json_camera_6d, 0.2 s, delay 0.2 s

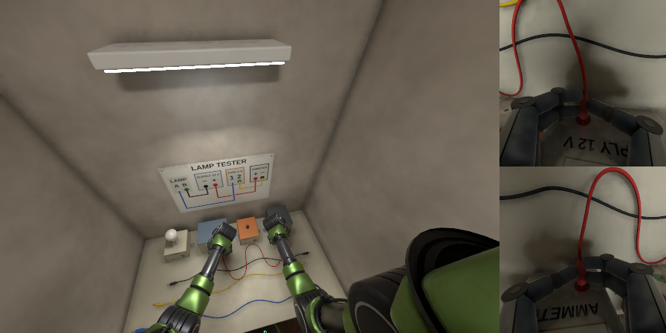R 153 421 944, -10 74 67, -95 12 -28, 5, tips 0 -13 127, 12 8 130, -12 8 130. L -144 464 896, 14 70 70, -98 19 1, 4, tips 0 13 127, 12 -9 129, -12 -9 130. Base. Camera 1843, 0 -73 -68
{"right": {"position": [0.153, 0.421, 0.944], "rotation": [0.283, 0.663, -0.693, -0.954, 0.118, -0.277], "gripper": 0.005, "thumb": [0.000, -0.013, 0.127], "index": [0.012, 0.008, 0.130], "middle": [-0.012, 0.008, 0.130]}, "left": {"position": [-0.144, 0.464, 0.896], "rotation": [0.124, 0.689, -0.714, -0.982, 0.186, 0.009], "gripper": 0.004, "thumb": [0.000, 0.013, 0.127], "index": [0.012, -0.009, 0.129], "middle": [-0.012, -0.009, 0.130]}, "base": [0.000, 0.000, 0.000]}

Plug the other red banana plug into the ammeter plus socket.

{"right": {"position": [0.151, 0.415, 0.950], "rotation": [0.283, 0.674, -0.682, -0.954, 0.123, -0.275], "gripper": 0.000, "thumb": [0.000, 0.002, 0.117], "index": [0.012, -0.005, 0.122], "middle": [-0.012, -0.006, 0.122]}, "left": {"position": [-0.144, 0.457, 0.901], "rotation": [0.124, 0.709, -0.694, -0.983, 0.185, 0.014], "gripper": 0.000, "thumb": [0.000, -0.002, 0.117], "index": [0.012, 0.004, 0.122], "middle": [-0.012, 0.004, 0.122]}, "base": [0.000, 0.000, 0.000]}
